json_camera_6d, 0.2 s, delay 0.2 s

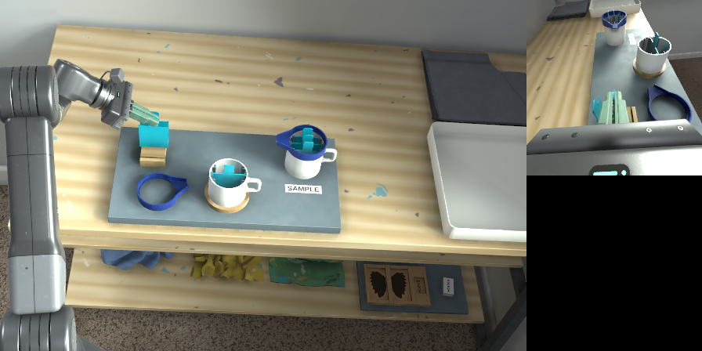R -261 -131 1802, 79 38 49, 0 79 -61, 1. Base. Camera 1512, 9 -61 -79
{"arm": {"position": [-0.261, -0.131, 1.802], "rotation": [0.616, -0.480, -0.625, -0.001, 0.793, -0.610], "gripper": 0.001}, "base": [0.000, 0.000, 0.000]}

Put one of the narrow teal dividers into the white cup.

{"arm": {"position": [-0.238, -0.166, 1.735], "rotation": [0.615, -0.481, -0.625, -0.001, 0.792, -0.610], "gripper": 0.000}, "base": [0.000, 0.000, 0.000]}
